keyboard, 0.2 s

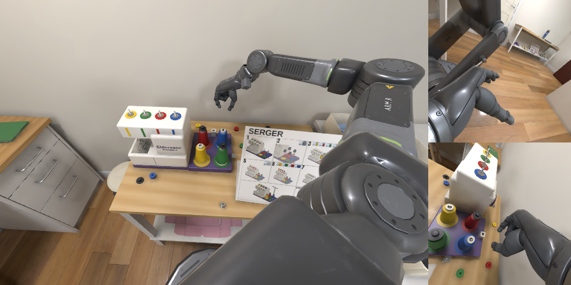R 47 435 566, -1 100 0, -93 -1 36, 16, tips 15 25 125, 15 68 125, 7 43 74, -10 40 66, -21 39 59. L -219 879 -345, 12 47 -88, -99 3 -12, 96, tips 15 12 123, 21 -106 124, 4 -106 125, -13 -107 122, -28 -104 102. Base. Head -37 49. Camera 1419, 1 76 65, 100 -1 0

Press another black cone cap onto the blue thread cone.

R> d30 r3 w11 e8 x1
